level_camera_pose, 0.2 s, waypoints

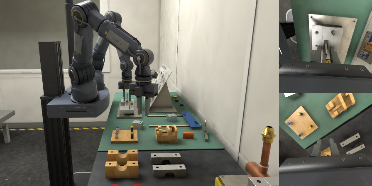R 16 291 863, 0 100 0, 88 0 -47, 23. L -83 386 1415, 0 100 0, 100 0 4, 25. Base. Camera 449, 0 24 97, 100 0 0
R504573466500600500588500453023 L479597604500600500600500504025 B500500500

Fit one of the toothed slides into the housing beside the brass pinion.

R513574470500600500590500456023 L480585604500600500600500504025
